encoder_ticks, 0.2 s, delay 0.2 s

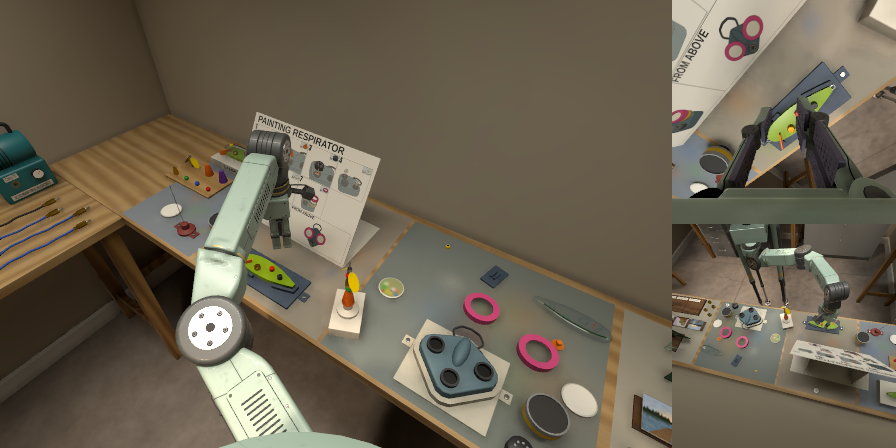R joints -69 104 80 58 84 105 68, 720 409 956, 2 2 -100, -85 -53 -3, 31. Torso joints 584. Base. Camera 194 53 1568, 68 27 -68, 38 -93 1
1259,3237,2958,2702,3000,3240,2817,31,584,0,0,2048

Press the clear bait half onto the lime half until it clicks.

1305,3252,2937,2804,2962,3254,2739,46,584,0,0,2048
